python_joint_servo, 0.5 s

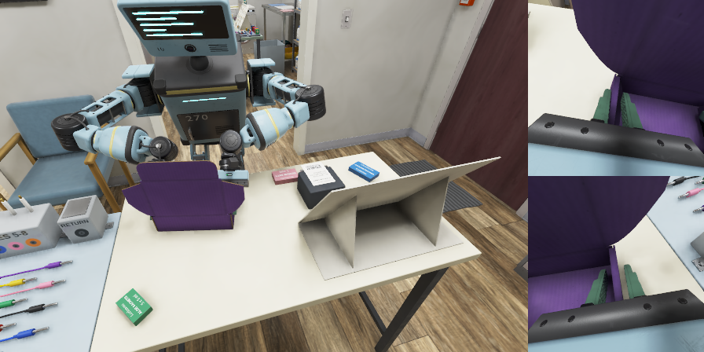R joints 120 34 -97 110 40 -84 86, 614 -154 32, 70 -14 -70, -11 -99 9, 29. L joints 128 25 -104 101 -133 63 -97, 642 59 47, 71 -13 -69, -16 -99 2, 19. Torso joints 342. Base. Camera 1202 92 618, -77 10 -62, 15 99 -2
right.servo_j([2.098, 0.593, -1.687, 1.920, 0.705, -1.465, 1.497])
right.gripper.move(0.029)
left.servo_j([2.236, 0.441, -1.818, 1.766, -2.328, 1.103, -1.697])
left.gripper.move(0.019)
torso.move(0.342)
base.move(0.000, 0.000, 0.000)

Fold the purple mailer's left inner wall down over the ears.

right.servo_j([2.088, 0.594, -1.698, 1.915, 0.678, -1.455, 1.505])
left.servo_j([2.248, 0.388, -1.857, 1.735, -2.331, 1.184, -1.723])
left.gripper.move(0.009)
